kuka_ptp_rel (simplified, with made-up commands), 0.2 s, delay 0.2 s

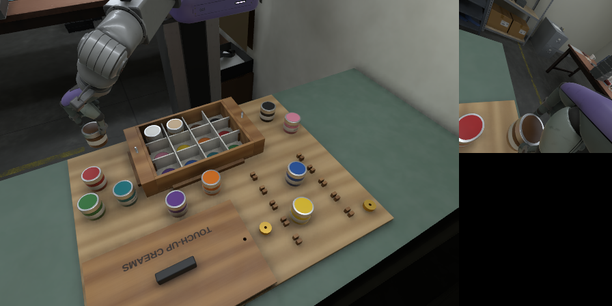R joints 38 85 164 -37 -90 100, 485 -486 939, 0 0 -100, -72 -70 0, 21, tips 15 17 122, 15 74 123, 7 32 74, -8 29 68, -17 30 58. Torso joints 700. Base. Camera 1060 -397 1384, -59 30 -75, 45 89 0

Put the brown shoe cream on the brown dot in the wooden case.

PTP_REL {A1 -3.77, A2 -0.25, A3 -25.5, A4 0.53, A5 -2.00, A6 3.20}
GRIP(6.1)
SET_middle({middle_x 0.1, middle_y -0.4, middle_z -1.5})
SET_ring({ring_x 0.1, ring_y 0.1, ring_z -1.9})
